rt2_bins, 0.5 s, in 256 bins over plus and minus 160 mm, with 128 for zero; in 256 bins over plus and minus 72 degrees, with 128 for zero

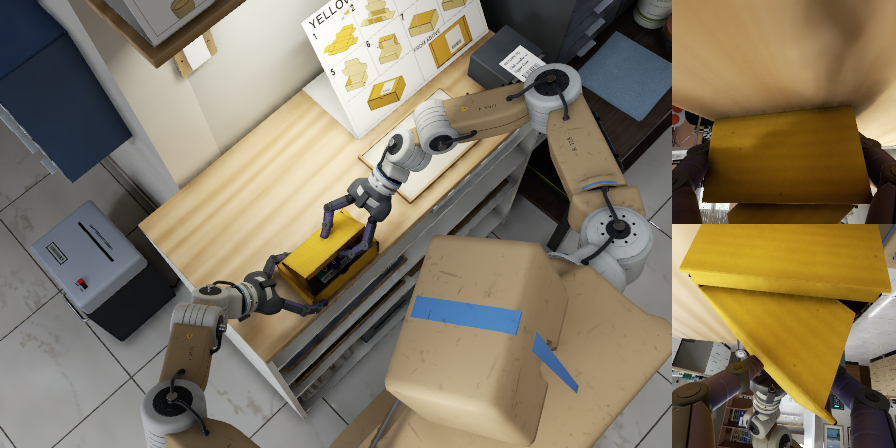R 424 -80 92, 7 77 -63, -100 2 -8, 35, tips 0 -26 145, 0 25 146. L 430 3 21, -16 -77 -62, 98 -20 0, 102, tips 0 61 146, 0 -58 146. Base. Camera -8 224 1347, 33 -24 -91, -69 -72 -6

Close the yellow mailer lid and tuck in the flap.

0 123 128 120 128 128 128 197 128 127 128 128 128 128 128 128 128 128 128 128 78 128 128 128 128 128 128 128 128 128
